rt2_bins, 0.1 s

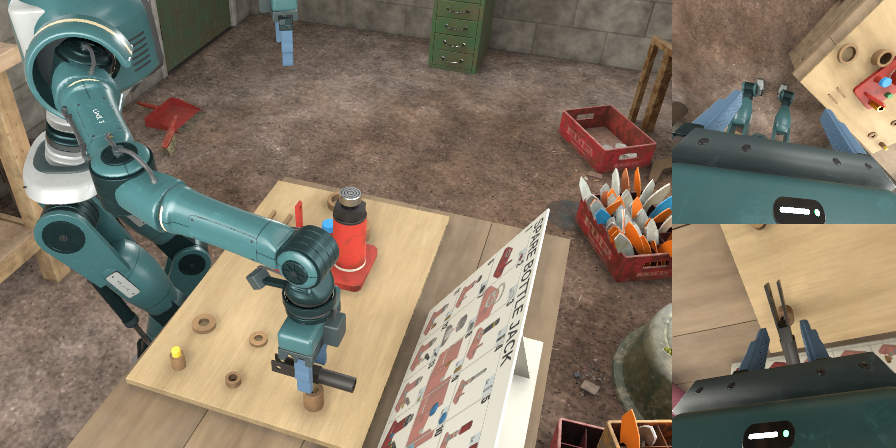R 370 -722 90, 0 -1 -100, 50 87 0, 44. L 413 -54 287, 0 0 -100, 0 -100 0, 110. Base. Camera 296 -1338 828, 14 78 -61, 99 -17 0

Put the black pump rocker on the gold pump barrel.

0 128 128 128 128 128 128 154 128 128 128 128 128 128 0 128 128 128
